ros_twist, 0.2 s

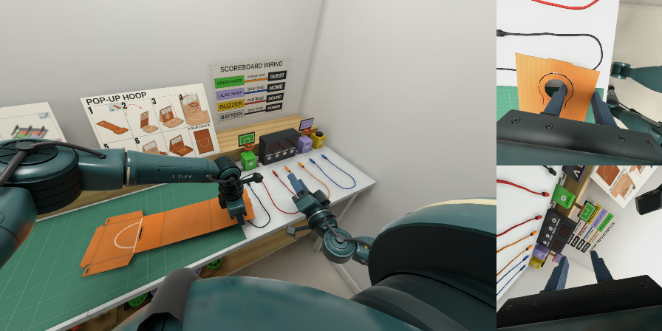R 396 -296 160, 99 -11 0, 7 70 71, 42. L 406 -108 53, -2 -13 -99, -99 11 1, 46. Base. Camera 108 -29 545, 70 -26 -66, -34 -94 0

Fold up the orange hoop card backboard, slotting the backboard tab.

right_twist: {linear: {x: 0.000, y: 0.008, z: -0.004}, angular: {x: 0.02, y: -0.01, z: 0.00}}
right_gripper: {position: 0.042}
left_twist: {linear: {x: 0.021, y: -0.001, z: 0.015}, angular: {x: -0.05, y: 0.00, z: 0.00}}
left_gripper: {position: 0.036}
cmd_vel: {linear: {x: 0.000, y: 0.000}, angular: {z: 0.00}}
